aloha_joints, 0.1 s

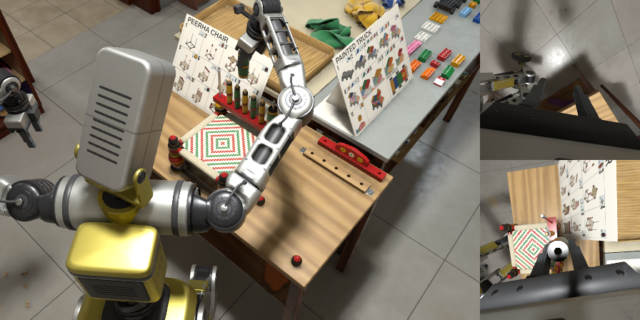R joints 115 34 -97 54 115 -92 -37, 583 -230 1073, 17 29 -94, 87 -50 0, 34. L joints 129 83 -116 115 -80 99 -54, 349 379 943, 1 0 -100, 100 6 0, 54. Torso joints 319. Base. Camera -456 -288 1899, 62 4 -78, 7 -100 0
[2.250, 1.446, -2.022, 2.016, -1.402, 1.732, -0.950, 0.49, 1.999, 0.587, -1.686, 0.941, 2.001, -1.607, -0.646, 0.30, 0.319, 0.000, 0.000, 0.000]

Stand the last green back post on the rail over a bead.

[2.250, 1.446, -2.022, 2.016, -1.401, 1.732, -0.950, 0.49, 2.024, 0.467, -1.662, 0.893, 1.983, -1.603, -0.493, 0.22, 0.319, 0.000, 0.000, 0.000]
